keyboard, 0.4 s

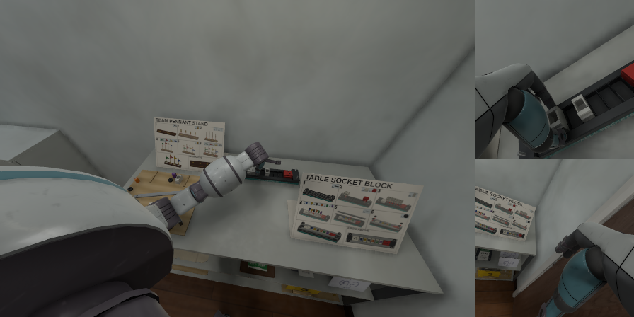R 465 142 -284, 0 100 0, 56 0 83, 119, tips 21 -14 152, 30 130 154, 6 130 154. L 114 675 606, 0 100 1, -13 1 -99, 23, tips 21 -29 153, 23 -89 154, 9 -56 78. Base. Head 34 44. Camera 731, 0 70 72, 100 0 0

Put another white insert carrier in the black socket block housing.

L> f4 x15
